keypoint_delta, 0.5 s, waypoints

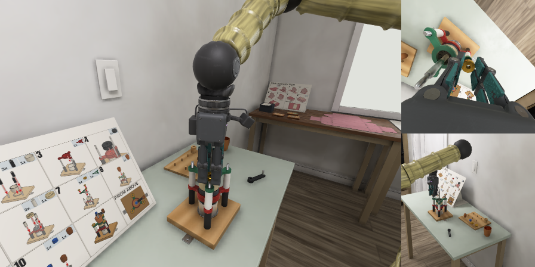R 30 233 366, 0 100 0, -20 0 -98, 25. Base. Camera 423, 1 35 94, 100 -3 0

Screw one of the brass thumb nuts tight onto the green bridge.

R499511501499500490503500509 B500500500
